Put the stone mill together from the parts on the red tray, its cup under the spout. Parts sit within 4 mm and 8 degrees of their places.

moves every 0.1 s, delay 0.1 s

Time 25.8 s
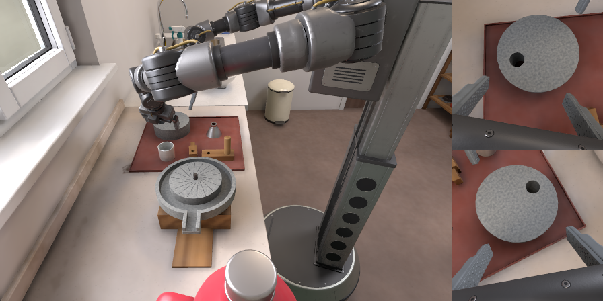C538 R446643511474585455404482522110e522564555 L438643474497585552596517477110e469557389

R500528494 L502527504
R498526495 L500526504
R499524497500501500500 L501524503
R499519496 L501519504
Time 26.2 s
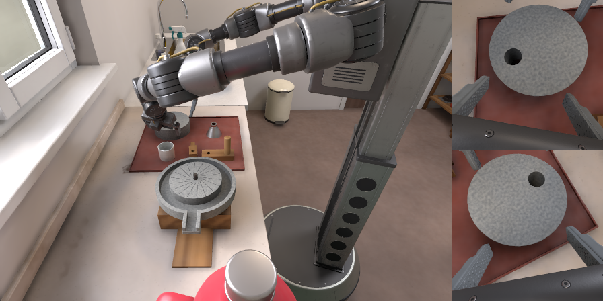C538 R446652509474585454404483523110e521568549 L438652476497585552596517477110e471563393

R499510493 L502510506501500500500
R499502489499499501500 L503501510502500500500
R498497487498499501500 L504496512503501500500
R498495485496498502500 L505493514504501500500
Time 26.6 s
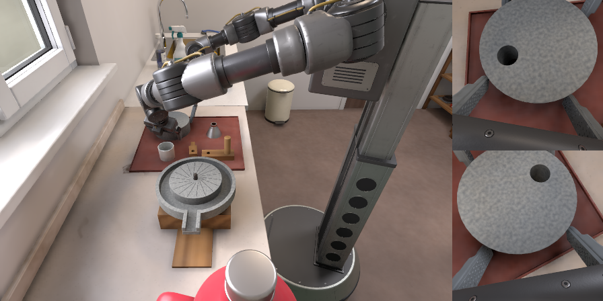C538 R446657507474585454404483523110e520571544 L439657478497585553596517477110e472567396

R498493481495498502500 L506491517505502500500
R497492479 L507490519
L507490520505502500500
R497492479495497502500
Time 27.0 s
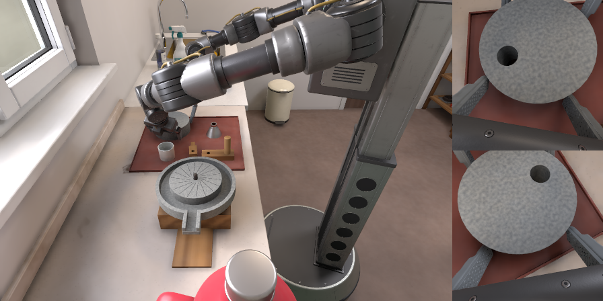C538 R446657507474584453404483523110e521571545 L439657478497585553596517477110e472567395

hold
hold
hold
R498488478 L507486519
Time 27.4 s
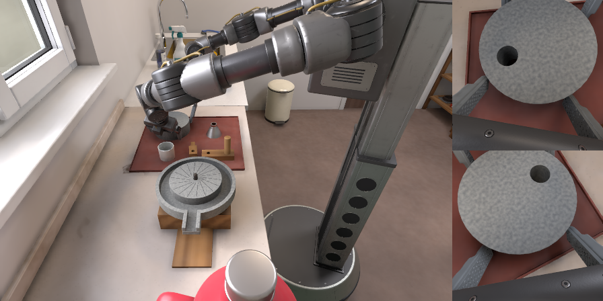C538 R445657507474585453404483523110e520571544 L438657478497585553596517478110e472567396

R498484479 L507482519
R498481479 L507480519
R499481479 L508481519
L508484519
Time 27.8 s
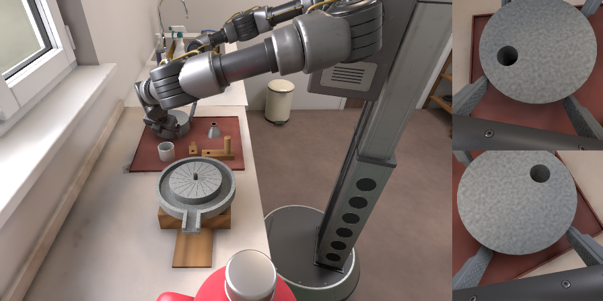C538 R445655507474585454404483523110e521570546 L438654478497585553596517478110e471565395

hold
hold
hold
R502483472495493503500 L514483511506498500500
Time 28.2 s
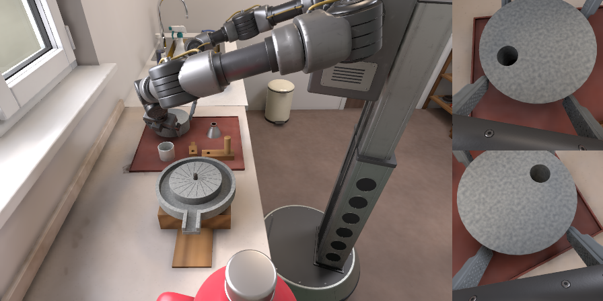C538 R445654507474585454404483523110e521569547 L438653478497585553596517478110e471564394

R507475465495488503500 L522474503506493500500
R511466457495483502500 L529465494507488500500
R514462452494481502500 L533460488507485500500
R516461449494479502500 L534458485506484500500
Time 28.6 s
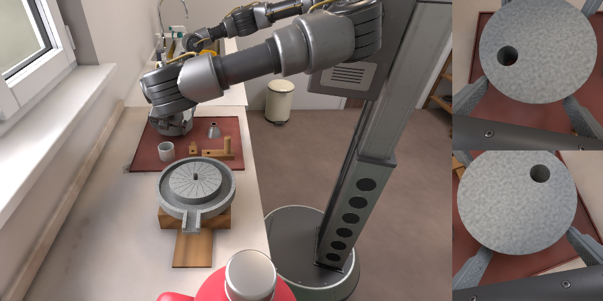C538 R448647501480585451402483510110e520566548 L445647471489585552598518491110e471562383

R517461450494479501500 L533458486506483500500
R519461451494478501500 L532459487506483500500
R520462451494478500500e488472483 L531459487506483500500
R521463451495479500500e488470482 L529460487506483501500
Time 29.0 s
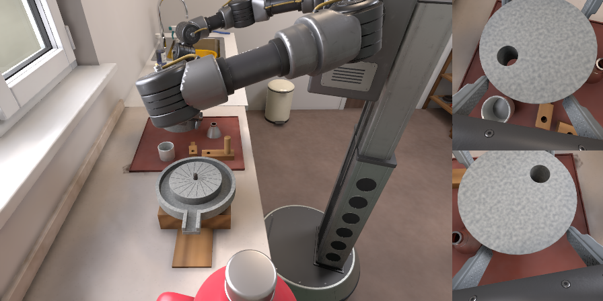C538 R454635489493585447403483485110e516557545 L458634459476585547597518517110e472558367

R520466453495480500500e489470480 L525463489506484501500
R518472459495483500500e493478482 L518469494505488501500
R516479467495487499500e495485485 L511475500505491502500
R513487476495491499500 L504483507
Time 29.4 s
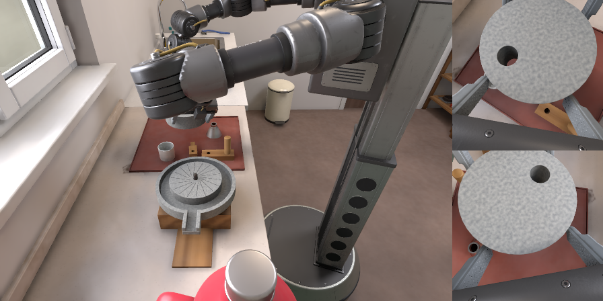C538 R458624478504585447408482465110e512545539 L469624450467585541591518537110e472551363

R511492481
L496491513505500502500
hold
hold
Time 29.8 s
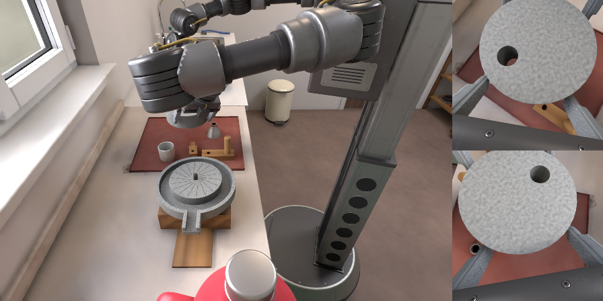C538 R459623477505585447409482463110e511543538 L470623449466585540590518539110e471549364

hold
hold
B500500502
B500500505
B500500508
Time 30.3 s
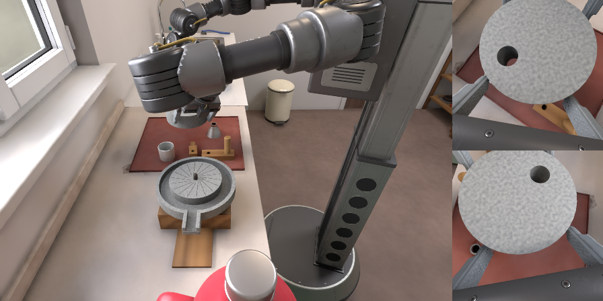C538 R459623476505585447409482463110e511543538 L470623449466585540590518539110e471549364

B500500510
B500500511
B500500513
B500500515
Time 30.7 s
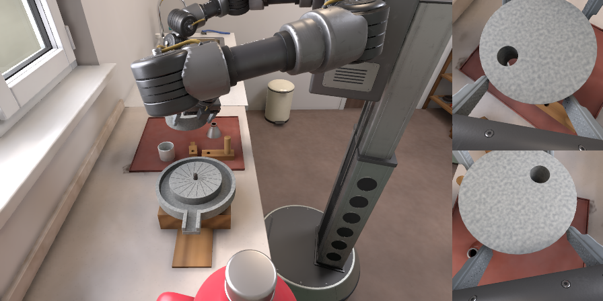C538 R458623473506585448410482460110e509543535 L470623445465585539589518542110e474549361

B500500516
B500500516
B500500517
B500500518
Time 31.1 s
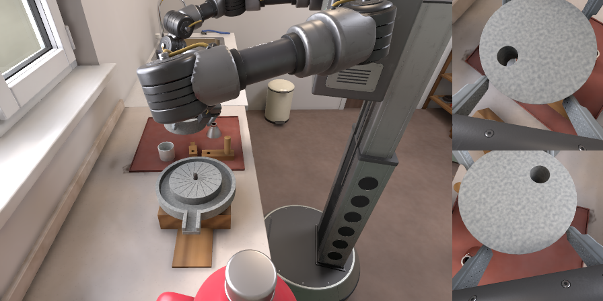C538 R457623466509585448412482456110e505543531 L470623439463585538587517546110e478549355

B500500517
B500500516
B500500515
B500500515
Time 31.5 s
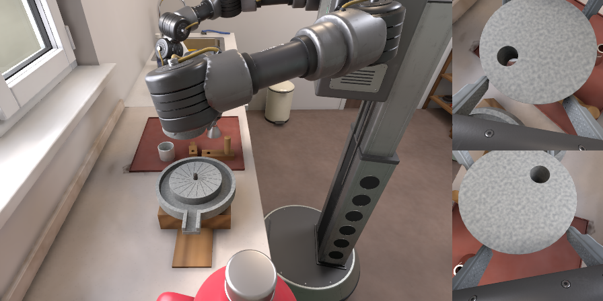C538 R456623459511585448414482452110e501543526 L471623433461585536585517550110e483549349

B500500513
B500500511
L494490512 B500500509
B500500507
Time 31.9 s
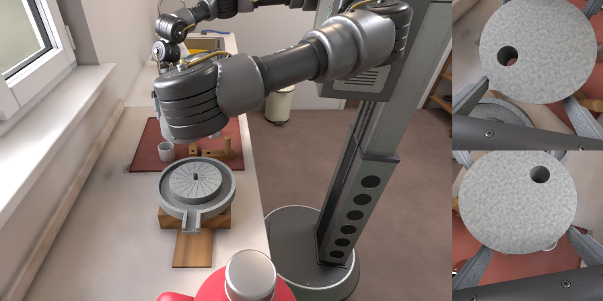C538 R456623453513585449416482449110e498543522 L472623428460585534583517554110e487549345

B500500505
hold
B500500502
B500500503
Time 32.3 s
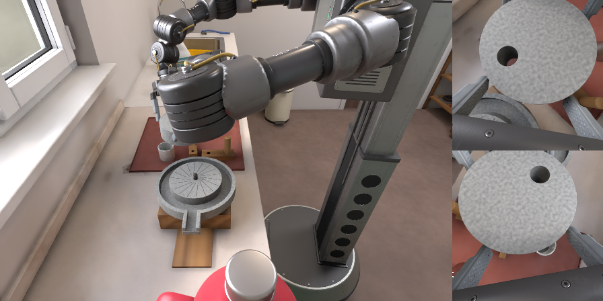C538 R456623451514585449417482447110e497543521 L472623426459585534582517555110e488549343

B500500505
B500500507
B500500510
B500500512
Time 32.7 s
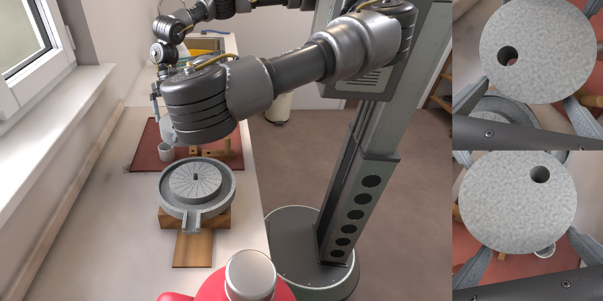C538 R456623449515585449418482446110e496543519 L472623424459585533581518556110e490549342

B500500514
B500500515
B500500516
B500500517
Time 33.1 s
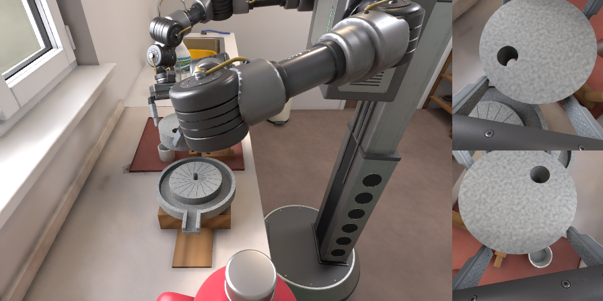C538 R456623443517585450420482443110e493543515 L473623419458585531579518559110e494549337

B500500517
B500500517
B500500516
B500500516
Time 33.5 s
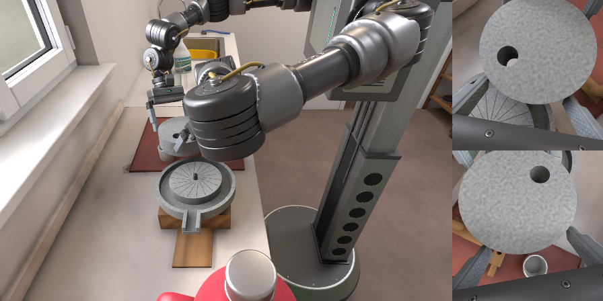C538 R456623436519585451423482439110e490543510 L475623413456585529576517563110e500549332

B500500515
B500500513
B500500511
B500500509
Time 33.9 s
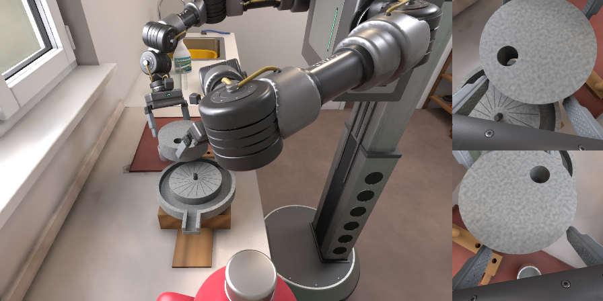C538 R457623430522585452426482435110e487543505 L476623407455585527573517566110e505549328

B500500507
B500500505
hold
B500500501
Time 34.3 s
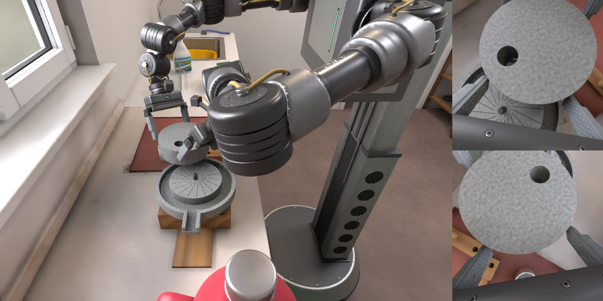C538 R457623426523585452427482434110e486543502 L477623404454585526571517568110e508549326

B500500502
B500500505
B500500508
B500500510
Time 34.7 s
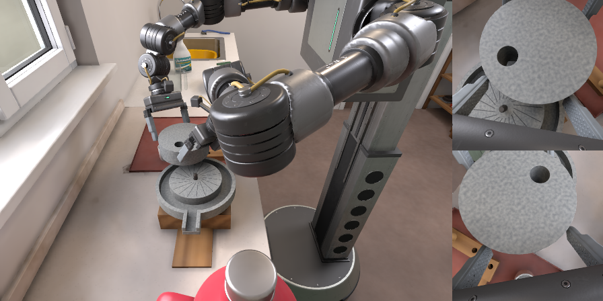C538 R457623425523585452428482433110e485543501 L478623404454585526571518569110e509549325

B500500512
B500500514
B500500516
B500500516
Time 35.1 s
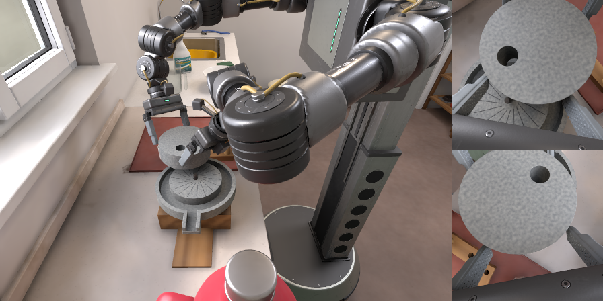C538 R458623420525585453430482431110e483543497 L479623399453585524568517571110e513549322

B500500517
B500500517
B500500517
B500500517
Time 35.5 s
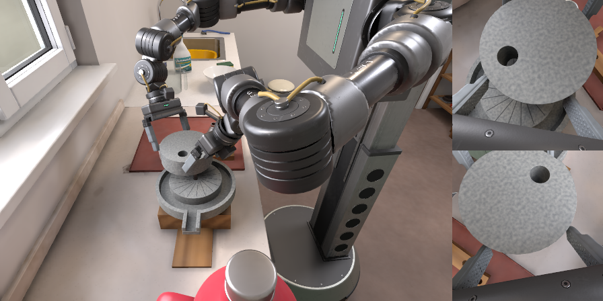C538 R460623413527585455434482427110e481543491 L482623393452585522565517574110e519549318

B500500516
B500500515
B500500513
B500500512
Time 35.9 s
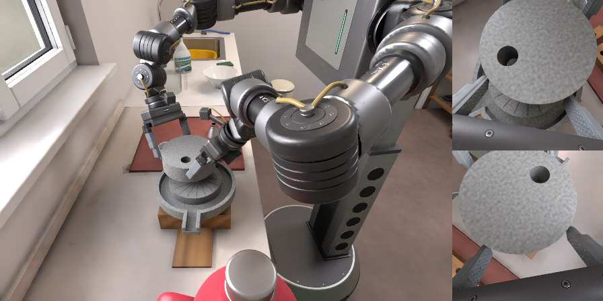C538 R461623407529585456437482424110e479543486 L485623388451585519561517577110e526549314

B500500509
B500500507
B500500505
hold
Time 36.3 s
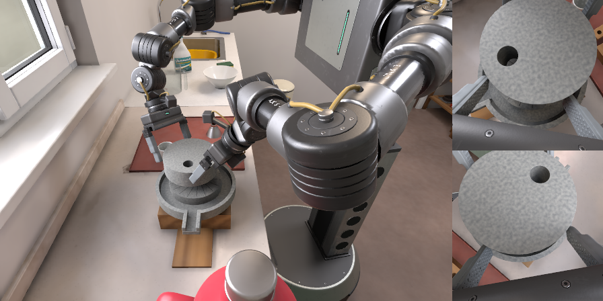C538 R463623403530585457439482422110e478543482 L486623384450585518559517579110e530549312

B500500503
B500500506
B500500510
B500500511
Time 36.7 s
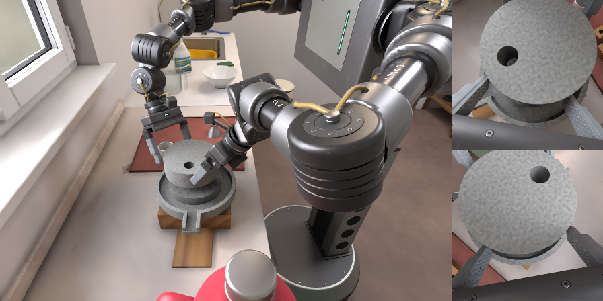C538 R463623401531585457440482422110e478543481 L487623383450585517558518580110e531549311

B500500509
hold
hold
hold
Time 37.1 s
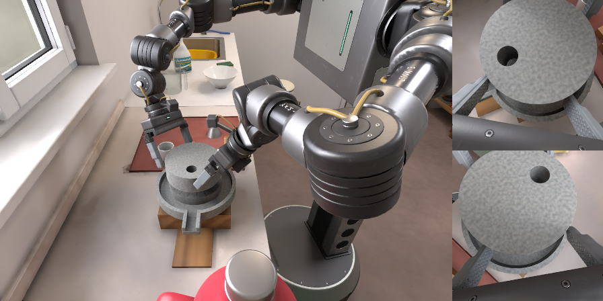C538 R465623397532585458442482420110e477543478 L489623380450585516556517581110e535549309

hold
hold
L490491508
R519498493 L491494510
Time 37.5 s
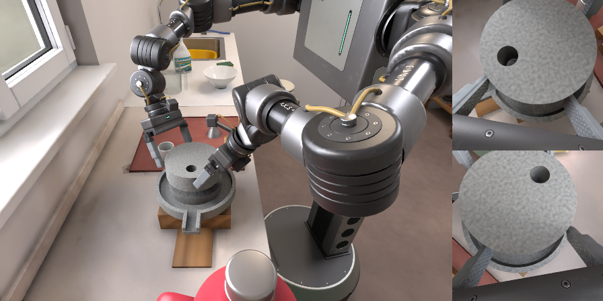C538 R464623398532585458442482420110e477543478 L489623381450585516556518581110e535549310

R520501495496496496500 L492497513
R519504495 L492499513
R518504493 L490499511
R517504490 L490500508
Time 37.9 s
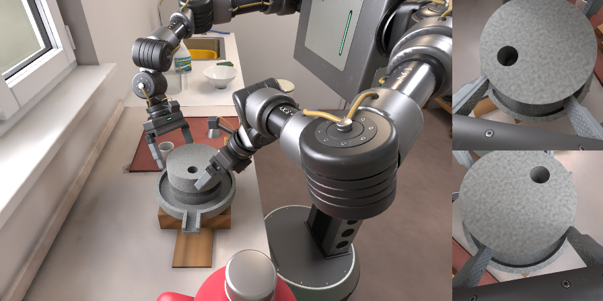C538 R465625399532585458442482421110e476544479 L489625382450585516556518581110e534551310

R518504489 L490499507
R518504489 L490499507
R518503490e502503493 L490498509
R517500491
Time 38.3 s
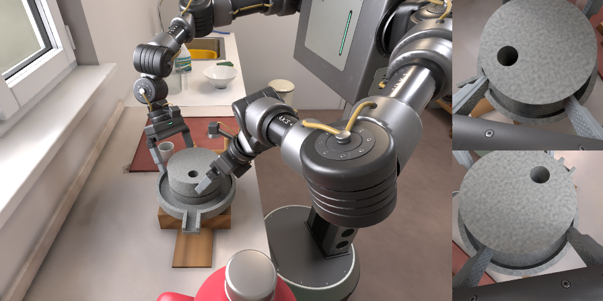C538 R465629399532585458442482421110e477547478 L490629381450585516556518581110e536554310

L490494509
hold
hold
R517495491 L489492509
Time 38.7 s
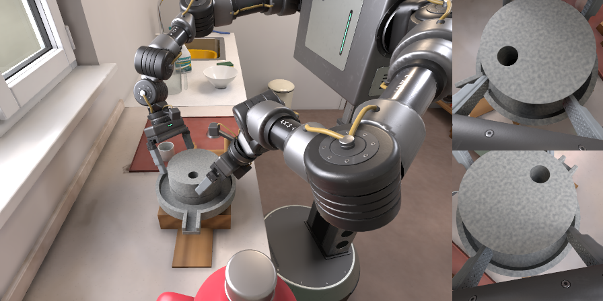C538 R465630399532585458442483420110e477546478 L490629381450585517556517581110e537555309

R517494491496495497500
R516494490 L489491509
L489491508502499505500
R516496490 L489492508
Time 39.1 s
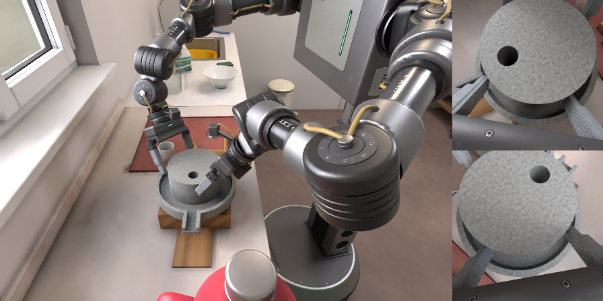C538 R465630399533585458442483420110e477546477 L489629381450585517556517581110e536555310

R516496490496495496500 L489493508
R517496490
hold
hold
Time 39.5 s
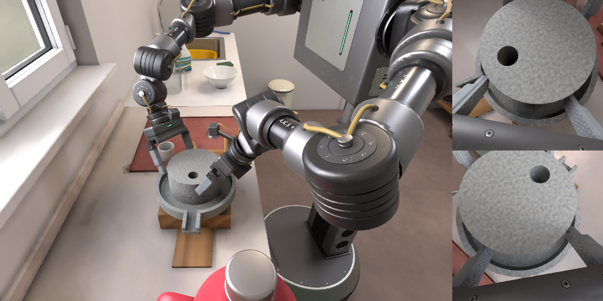C538 R465630399533585458443483420110e478546477 L489629381450585517555517582110e536555310

R511498494498496499500 L493497506501500503500
R505500497499497500500 L497500503500500502500
R500501501499498500500 L501502500500500501500
R496500504498498500500 L505501498499501501500
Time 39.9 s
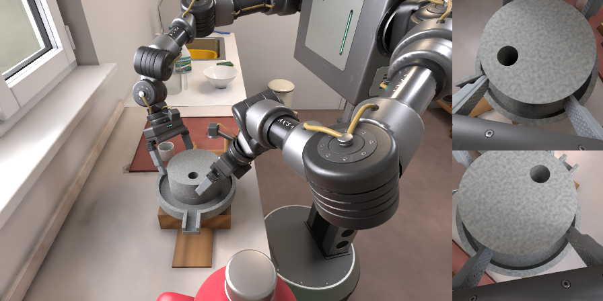C538 R465630399533585460443484419110e478546475 L490629381450585517555516582110e536555310

R495494505 L506495497
R495485504499499501500 L504486497
R497478503 L503479498
R497477503500500500500 L504477498
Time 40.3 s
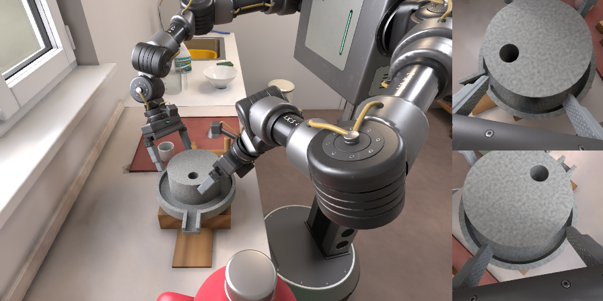C538 R463627400533585459444482419110e477544477 L491626380450585516556517581110e537554309

R498480502 L503479498
R498485501 L502485498
R499491500 L500492499
L500497500
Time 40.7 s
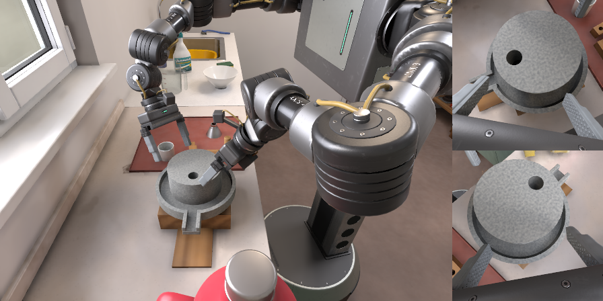C538 R462620401533585459444482419110e476539478 L492619380449585516556518581110e536547308

hold
hold
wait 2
R501496503502504499500 L495486496501496498500
R501493506504508497495 L488473491502492497500
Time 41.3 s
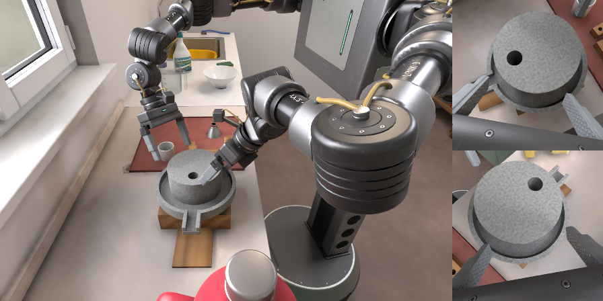C538 R462619401533585459444482419110e476538478 L492619380450585516556518581110e535546308

R501493509506512495500 L478464484503487496500
R501498512508515494496 L471465477503483495500e497464501
R501500512509517494500 L464472470503481495500e499470501
R501501511509518494496 L459483466503480495500
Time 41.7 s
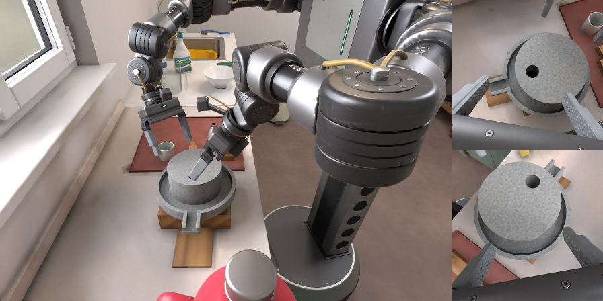C538 R463617404532586460432492427101e475537482 L485607374452587511542512590110e534534308

R501500511508518494500 L455494464504480496500
R502501511508518494496 L455502464503480496500
R501500512508518494500 L457511466503479497500
R502500512508518494497 L461520469502479497500
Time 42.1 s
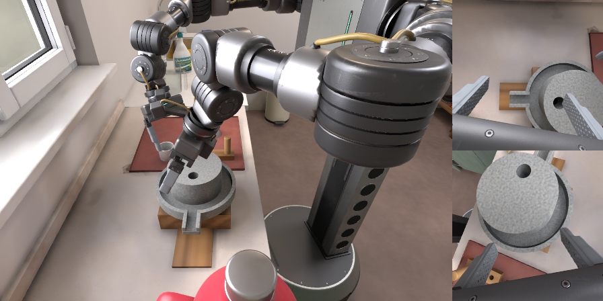C538 R463617408529588463415506447093e474539486 L467603360456590503516505599110e533531309

R501500513508518495500 L467533473502480498500
R502500512508518495497 L473541478502481499500
R502500512508518495500 L481541484501484500500
R502501511508518495496 L487533489501488500500
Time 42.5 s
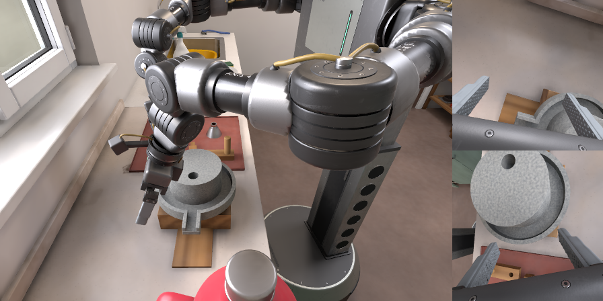C538 R464617413527590466406517471087e473540490 L454614349460591495488501599110e527537315

R502501511508519495500 L494519494500493500500
R502501511507519495500
R501501512507519495500
R502501512507518495495
